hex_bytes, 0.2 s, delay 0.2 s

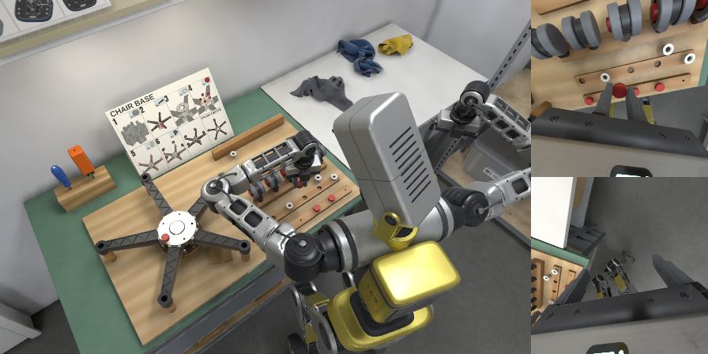R 576 867 748, 0 100 0, 96 0 -29, 110. L 111 977 670, 0 100 1, 98 -1 18, 24. Base. Camera 1124, 0 81 58, 100 1 0

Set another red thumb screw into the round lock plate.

8008008008008008000008765C77D08108134A6D24800800800
